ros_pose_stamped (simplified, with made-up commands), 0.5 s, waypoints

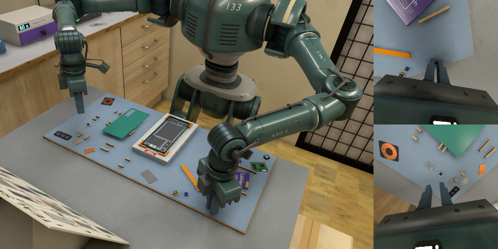R 454 -267 70, 0 0 -100, 63 78 0, 20. L 548 228 22, 1 0 -100, 58 81 0, 8. Base. Camera 996 342 616, -72 -33 -61, -46 88 8
right_pose: {position: {x: 0.4540, y: -0.2667, z: 0.0700}, orientation: {x: 0.335, y: 0.942, z: -0.001, w: 0.002}}
right_gripper: {position: 0.0204}
left_pose: {position: {x: 0.5475, y: 0.2278, z: 0.0217}, orientation: {x: 0.305, y: 0.952, z: 0.000, w: 0.004}}
left_gripper: {position: 0.0077}
base: {forward: 0.0000, left: 0.0000, turn_left: 0.000}

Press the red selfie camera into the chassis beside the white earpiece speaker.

right_pose: {position: {x: 0.4539, y: -0.2667, z: 0.0700}, orientation: {x: 0.335, y: 0.942, z: -0.001, w: 0.002}}
left_pose: {position: {x: 0.5281, y: 0.1774, z: 0.0496}, orientation: {x: 0.245, y: 0.970, z: 0.000, w: 0.005}}
left_gripper: {position: 0.0079}
